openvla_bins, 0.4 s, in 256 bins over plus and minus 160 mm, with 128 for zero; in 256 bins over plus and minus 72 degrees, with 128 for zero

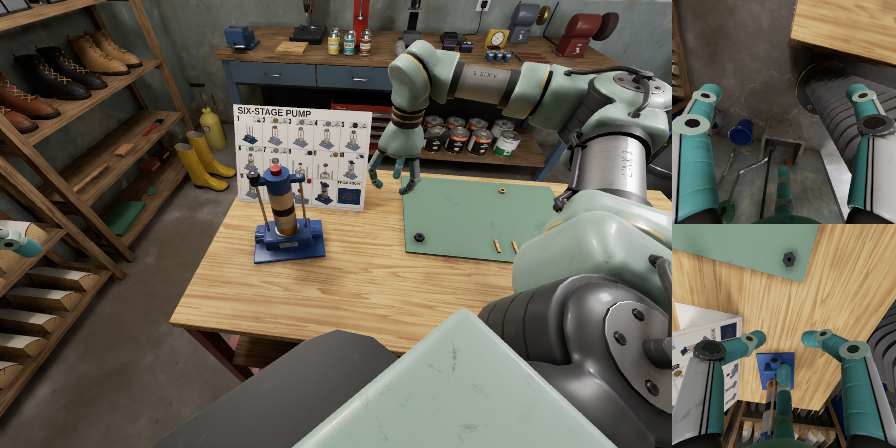R 134 -99 643, -1 67 74, -41 68 -61, 47, tips 0 -32 147, 27 16 146, -27 16 147. L -413 61 274, 0 67 74, 82 -42 38, 142, tips 0 82 147, 71 -41 147, -71 -41 147. Base. Head -35 48. Camera 640, 0 -67 -74

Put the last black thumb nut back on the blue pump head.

167 150 154 128 109 106 85 128 128 128 128 128 128 128 128 128 128 128 128 128 128 128 255 128 128 128 128 128 128 128 128 128 128 128 128 128 128
